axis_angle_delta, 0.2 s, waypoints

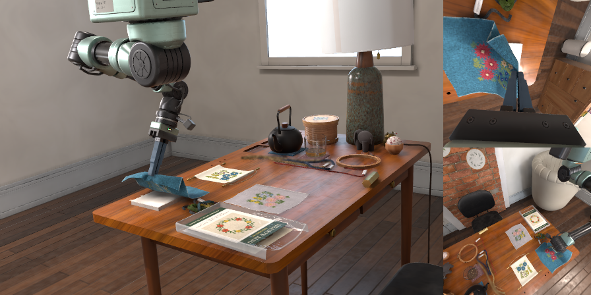R 268 284 830, -45 4 -89, -89 -3 45, 2. Camera -685 -755 1254, 75 61 -25, 62 -78 -8

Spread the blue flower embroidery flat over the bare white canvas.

position: -2.8 0.1 -1.5; rotation: -0.03 -1.00 0.00 4.5; gripper: 0.0
